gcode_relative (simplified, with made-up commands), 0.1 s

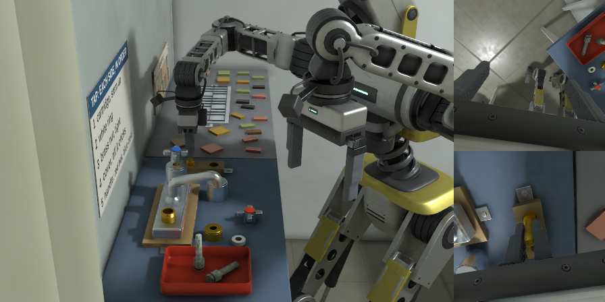R 331 -346 60, 0 0 -100, -58 -82 0, 11. L 477 292 317, 0 0 -100, 0 -100 0, 110. Base. Camera 1023 858 728, -50 -75 -43, -83 56 0

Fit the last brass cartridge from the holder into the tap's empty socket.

T1 G91 G1 X0.0 Y0.0 Z7.9 A0.0 B0.0 C0.0 S0.4
